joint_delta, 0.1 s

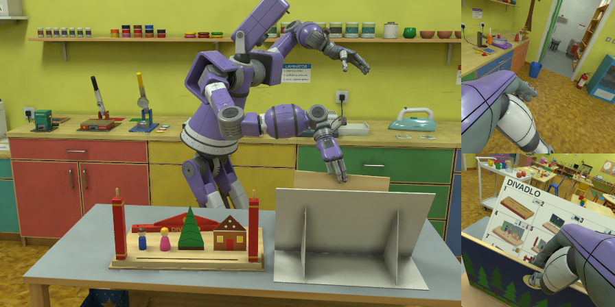R joints 78 43 -55 83 -155 83 -85, 643 -325 218, 27 10 -96, 50 -86 5, 0, tips 15 38 124, 23 53 125, 6 52 125, -10 43 56. L joints 15 121 28 135 67 -64 146, 477 245 513, 64 -40 -65, -53 -85 0, 96, tips 15 12 123, 21 -106 124, 4 -106 125, -13 -107 122. Torso joints 475. Base. Camera 1143 -1736 704, -53 81 -27, 84 55 0

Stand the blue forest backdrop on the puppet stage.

R489510503513499492510500t503543474i494478488m497474481r500500500 L500500500500500500500500
